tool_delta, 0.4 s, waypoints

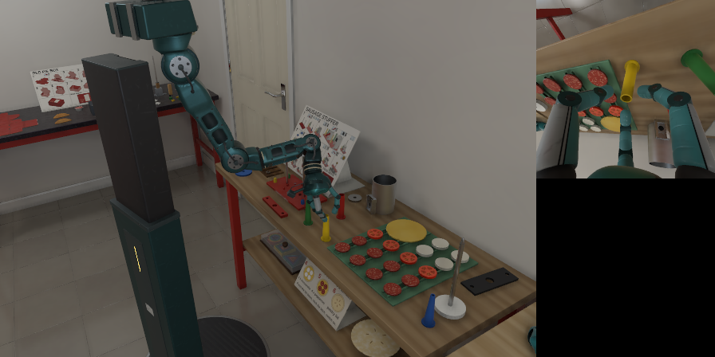R 160 797 1246, 28 96 -8, 28 0 96, 41, tips 0 -29 152, 25 14 152, -25 15 152. Base. Camera 906, -2 46 89, 100 5 0

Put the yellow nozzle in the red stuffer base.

R503500513500500500501t500500499i500500500m500501500
